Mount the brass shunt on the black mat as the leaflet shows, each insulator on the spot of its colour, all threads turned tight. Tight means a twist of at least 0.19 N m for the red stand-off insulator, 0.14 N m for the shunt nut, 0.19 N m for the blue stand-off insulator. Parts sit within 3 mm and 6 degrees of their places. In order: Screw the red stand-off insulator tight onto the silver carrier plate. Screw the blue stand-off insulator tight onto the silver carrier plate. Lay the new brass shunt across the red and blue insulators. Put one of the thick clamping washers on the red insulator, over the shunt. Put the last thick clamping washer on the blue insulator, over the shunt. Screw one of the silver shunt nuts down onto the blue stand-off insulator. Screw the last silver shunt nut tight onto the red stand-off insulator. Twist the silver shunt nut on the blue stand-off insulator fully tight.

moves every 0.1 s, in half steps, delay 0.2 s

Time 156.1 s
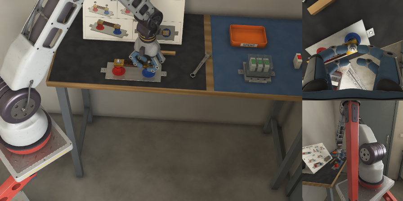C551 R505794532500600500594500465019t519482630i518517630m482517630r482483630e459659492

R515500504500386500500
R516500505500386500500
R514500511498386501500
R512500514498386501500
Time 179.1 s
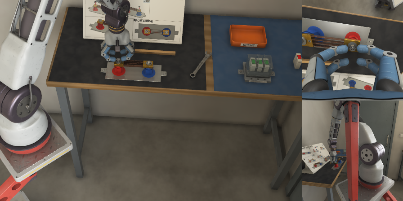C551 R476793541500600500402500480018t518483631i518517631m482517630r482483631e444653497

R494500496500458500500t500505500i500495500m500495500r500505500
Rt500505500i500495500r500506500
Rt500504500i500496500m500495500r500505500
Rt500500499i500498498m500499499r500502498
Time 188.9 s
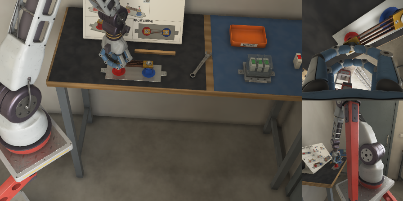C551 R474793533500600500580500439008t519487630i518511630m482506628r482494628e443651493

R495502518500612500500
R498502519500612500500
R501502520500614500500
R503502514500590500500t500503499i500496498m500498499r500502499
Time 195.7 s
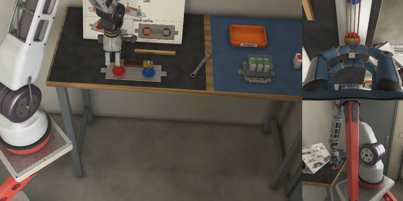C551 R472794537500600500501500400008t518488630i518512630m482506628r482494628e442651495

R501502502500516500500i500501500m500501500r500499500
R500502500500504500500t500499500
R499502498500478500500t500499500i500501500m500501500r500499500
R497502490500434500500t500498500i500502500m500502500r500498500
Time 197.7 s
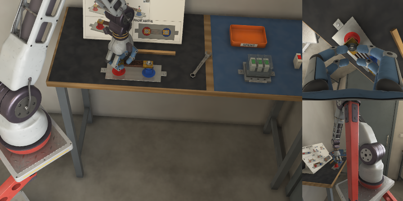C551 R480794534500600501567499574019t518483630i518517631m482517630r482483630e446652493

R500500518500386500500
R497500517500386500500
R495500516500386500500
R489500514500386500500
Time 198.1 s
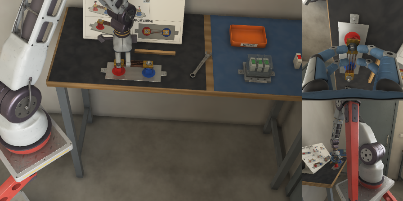C551 R481794537500600500492500600018t518483630i518517631m482517630r482483630e447653495

R487500513500386500500
R486500512500386500500
R486500507500388500500t500504500i500496500m500497500r500503500
R483500502500388500500t500505500i500495500m500496500r500505500
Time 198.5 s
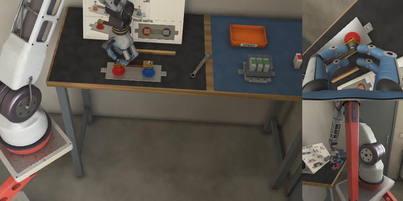C551 R479794541500600500416500555018t518483630i518517631m482517630r482483630e446654497

R487500500500410500500t500505500i500495500m500496500
R493500499500452500500t500504500i500495500m500496500r500505500
Rt500502498i500494497m500495498r500505498
Rt500509493i500483488m500485490r500515490
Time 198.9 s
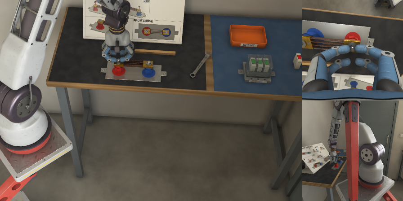C551 R476794542500600500401500489010t518487631i518514631m482513630r482487630e444654497

Rt500515488i500475480m500477483r500522482
R504502500500526500500t500514491i500477483m500483488r500517488
R512500501500568500500i500476484m500485491r500515491
R515500499500600500500t501513492i500478486m500487493r500514492
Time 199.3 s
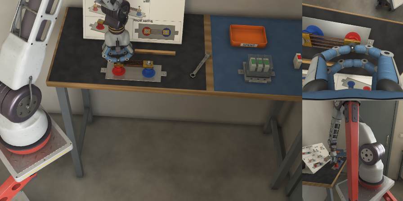C551 R476794541500600500401500488008t518489629i518512630m482506626r482494626e444654497

R518502496500612500500t501512493i500479487m500488494r500512493
R516502492500612500500t501510494i500482489m500490495r500510494
R513502489500612500500t500508495i500485491m500493496r500507496
R511502486502614499500t500507497i500487493m500495498r500505498
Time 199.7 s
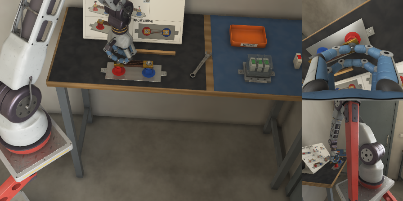C551 R479794541499600500416500554007t519489630i518512631m482506627r482495627e446654497

R508502485502614499500t500505497i500489494m500497499r500503498
R505502484500612500500t500505498i500490495m500498499r500502499
R501502484500612500500t500504498i500491495m500499499r500502499
R498502483500614500500i500492496m500499500r500502499
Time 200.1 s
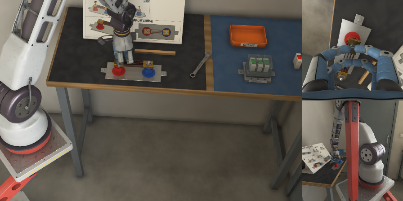C551 R481794538500600501481499598007t519488630i518512631m482506628r482494628e447654495

R494502483500614500500t500504498
R490502485500614500500
R489502487499612498500
R487502491500612500500
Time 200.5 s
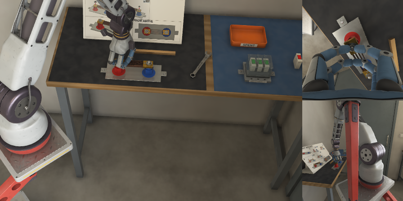C551 R481794535500600501549500587007t519488630i518511631m482507628r482494628e447653494

R483502493500614500500
R483502497500614500500
R482502500500614500500
R484502504500612500500
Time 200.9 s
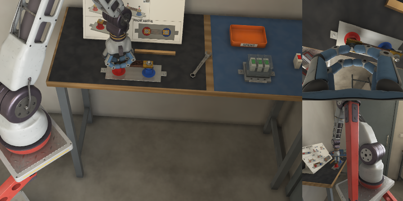C551 R477794533500600500599500515008t519488630i518511631m482507628r482494628e445651493

R484502508500612500500
R486502512500614500500
R488502513500614500500
R492502515500614500500
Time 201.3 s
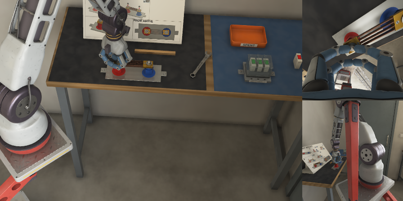C551 R474794533500600500580500439008t519488630i518511631m482507628r482494628e443651493

R495502516500612500500
R498502519500612500500
R501502520500614500500
R503502514500590500500t500502499i500496498m500499499r500501499
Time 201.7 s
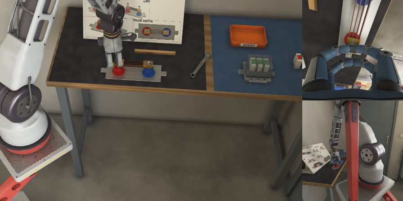C551 R472794536501600500511500401008t519488630i518511631m482507628r482494628e442651495

R504502507500548500500t500499500i500499500m500499500r500501500
R502502504501516502500i500501500m500501500r500499500
R501502502501504502500t500499500
R501502497498478501500t500499500i500501500m500502500r500499500
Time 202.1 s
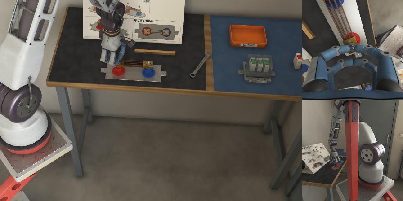C551 R472794539501600500460500408009t519487630i518512631m482507628r482493628e442652496

R497500490498434501500t500498500i500501500m500502500r500498500
R497500486500400500500t500494500i500505500m500505500r500495500
R501500484500388500500t500496500m500507501r500492501
R505500484500386500500t500499501m500507502
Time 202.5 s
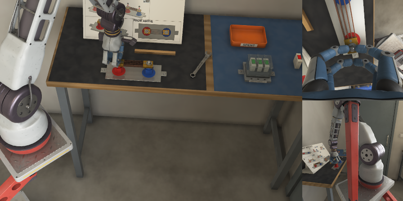C551 R472794537500600499488499401013t519485630i518514631m482509628r482492628e442652496

R507500483500386500500i500501500r500495502
R511500486500386500500t500501500
R514500488500386500500r500498501
R516500492500386500500
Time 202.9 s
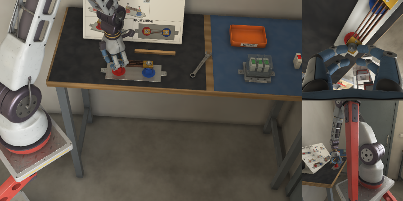C551 R473794534500600500563500423019t519483631i518518631m482516630r482484630e443651494

R517500494500386500500
R518500500500386500500m500501500
R517500503498386501500
R516500505498386501500
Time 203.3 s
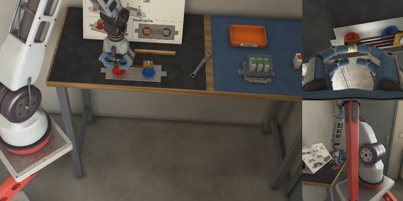C551 R476794533500600500598500483019t519483630i518518631m482516630r482483631e444651493

R515500508500386500500
R513500512500386500500
R510500515500386500500
R508500516500386500500
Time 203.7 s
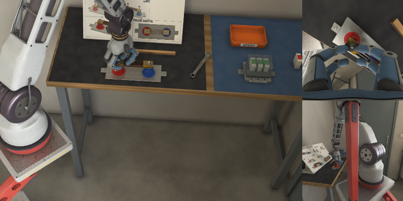C551 R480794534500600500580500560019t519483630i518518631m482517630r482483631e446652493

R506500517500388500500
R502500517500388500500
R497500517500386500500
R492500515500386500500
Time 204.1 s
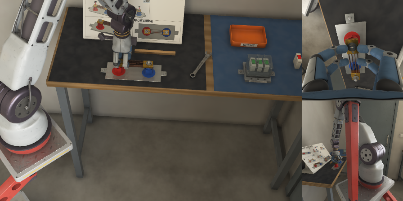C551 R481794537500600500503500600019t519483630i518518631m482517630r482483631e447653495

R489500514500386500500
R487500513500386500500
R485500510500386500500
R483500506500386500500t500503500i500496500m500497500r500503500
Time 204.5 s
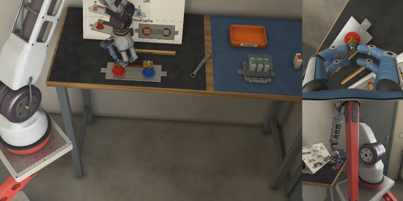C551 R480794540500600500429500571019t519483630i518518631m482517630r482483631e446654496

R484500504500388500500t500505500i500495500m500495500r500505500
R487500502500412500500i500495500r500505500
R493500499500454500500t500503500i500495499m500495500r500505500
R499500498500486500500t500498500i500498499m500499500r500501500
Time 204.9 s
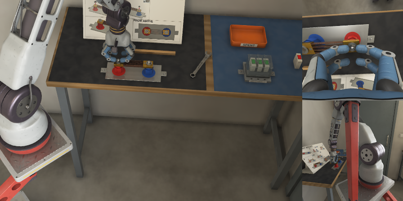C551 R476794542500600500400500499012t519486630i518514631m482514630r482486631e445654497

Rt500506496i500488493m500489494r500511494
Rt500513490i500478484m500480485r500520485
R504500500500524500500t500518487i500472477m500475479r500525479
R512500501500566500500m500480484r500520483
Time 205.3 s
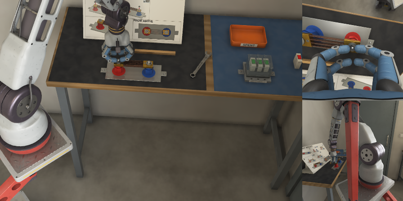C551 R476794541500600500401500487008t519488629i518512630m482507628r482493628e444654497

R515500499500598500500t499519487i500470476m500478484r500522483
R518500496500608500500
R516500492500610500500
R513500491500610500500
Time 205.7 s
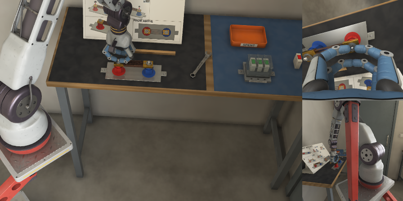C551 R478794541500600500406500535008t518489629i518512630m482506626r482494627e445654497

R512502487500610500500
R509502487500610500500
R506502486500610500500
R504500485499610498500
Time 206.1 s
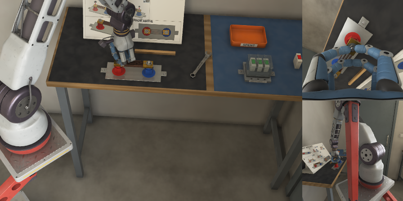C551 R481794539499600500459500591007t517489629i518512631m482505627r482494627e447654496

R501500484499610498500
R497502486500610500500
R495502485502610499500
R491502487500610500500
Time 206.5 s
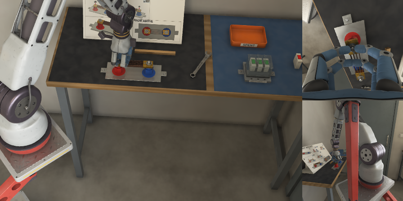C551 R481794535500600500535500594007t517488630i518512631m482505627r482494627e447653494

R488502490500610500500
R487502493500610500500
R487502496499610498500
R486502498500610500500
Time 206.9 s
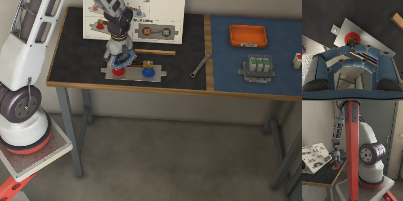C551 R479794533500600500586500551007t517488630i518512631m482505627r482494627e446652493

R485502501500610500500
R485502505500610500500
R486502507500610500500i499470474
R487502511500610500500i499470474
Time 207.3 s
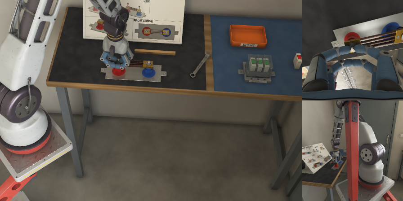C551 R475794533500600500594500466007t517488630i518512631m482505627r482494627e444651493

R490502512500610500500i499470474
R494502514500610500500i499470474
R496502515500608500500i498470474
R499502516500602500500i498470474
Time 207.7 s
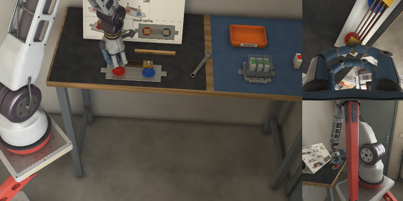C551 R473794535500600500543500410007t517488630i518512631m482505627r482494627e443651494

R500502513500590500500t502519486i498470474
R502502513500578500500i498470474
R504502507500554500500t501510494i499482489m500488492r500513492
R502502504500528500500t498502499i500499500m500499500r500501500
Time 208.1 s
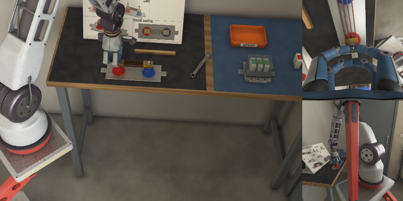C551 R472794538500600500476500403008t518488630i518512631m482505627r482494627e442652496

Rt498500500i500499500m500500501r500499500
Rt499499500i500500499m500501500
Rt500498500i500501499
Rm500501499r500500499
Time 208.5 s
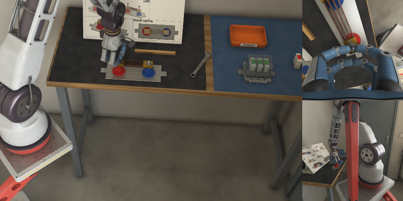C551 R473794539501600500458500409009t518488630i518513632m482506628r482493628e442652496

Rt499494501i500505500m500505500r500496500
Rt500493501i500505499m500508501r500492501
Rt500496500m500508502r500492502
Rt501500500i500501500m500506502r500494502
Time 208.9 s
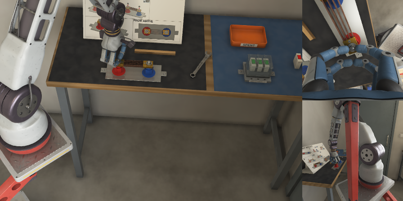C551 R473794539501600500459500409016t517483630i518516631m482509627r482491628e442652496

Rt501502500m500503502
Rm500502501r500498501
Rm500501501
R500498500r500499501
hold
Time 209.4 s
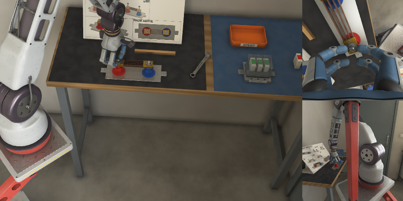C551 R473794539500600500459500409019t518482630i518518631m482516630r482484630e442652496

R500498500
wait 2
R499500494500456500500
R498502487500414500500
R498502483498392501500
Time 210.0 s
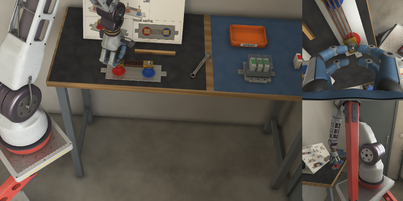C551 R473794539500600500459500409019t518482630i518518631m482517630r482483631e442652496

R501500484498392501500
R505500484500392500500
R508500485500392500500
R512500487500390500500
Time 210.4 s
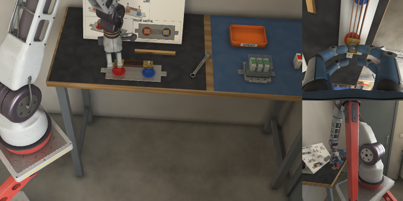C551 R472794536500600499516499401019t518482630i518518631m482517630r482483631e442651495

R513500491500390500500
R514500493500392500500
R516500496500392500500
R517500498498392501500
